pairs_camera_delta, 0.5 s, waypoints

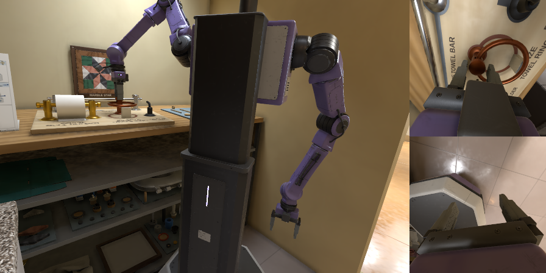R 366 440 995, -7 96 27, 90 18 -40, 94. L -432 -200 1074, -6 96 26, 54 25 -81, 46. Base. Camera 1082, 7 -96 -27

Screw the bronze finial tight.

R: position x=+0 y=+0 z=-1 | L: position x=+1 y=+0 z=+0 rotation rx=+3.1 ry=-49.2 rz=-13.6 grip=-6 | base forward=+0 left=+0 turn_left=+0.0
